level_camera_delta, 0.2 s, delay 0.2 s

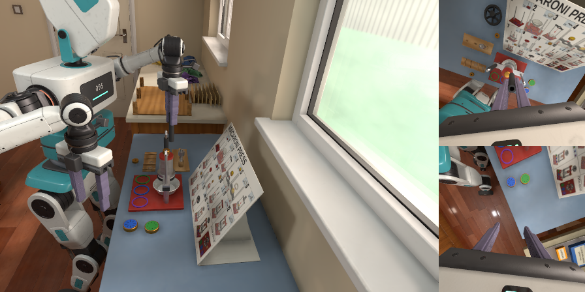R -290 518 569, 0 100 0, 93 0 -36, 68. L -136 435 932, -1 100 0, 62 1 -78, 18. Base. Camera 786, 4 49 87, 100 -9 0

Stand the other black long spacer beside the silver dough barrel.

R500500500500500500500 L481490449500499500482 B500500500
